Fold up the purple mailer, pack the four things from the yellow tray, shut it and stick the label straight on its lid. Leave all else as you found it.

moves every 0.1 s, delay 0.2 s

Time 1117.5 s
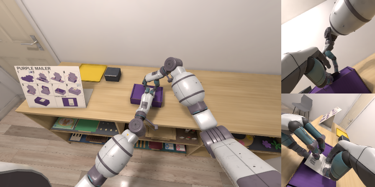C550 R518655394500600500403500525024t525536652i530580654m506582653e585630292 L515650374520553583488585449027t522467653i530420654m506419654e424658231 E506550

Rt497500500i500501500
Rt497499501m500501501
R501513501t497498501i500502501
hold
R500514501t497497501 L501502503
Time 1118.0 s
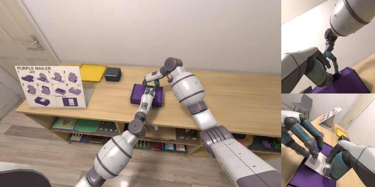C550 R518655394500600500403500525023t524537652i530580654m506582654e585630293 L515649372520553583488585449025t522465653i530420654m506419654e423658231 E506550

hold
hold
R501514501i500503501
Rt497497501
L499501502
L496497495
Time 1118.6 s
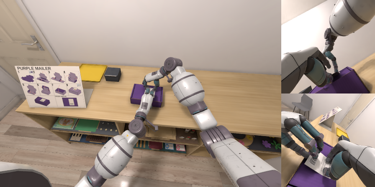C550 R518655394500600500403500525023t524537653i530580654m506581654e585630293 L516649373520553583488585449025t522465653i530420654m506419654e423658231 E506550

L491493486
L484491481498500500500
L475490483497501501500e465491492
L461489488494502502500e443483504
R500513501 L449488493490503503500e426473515
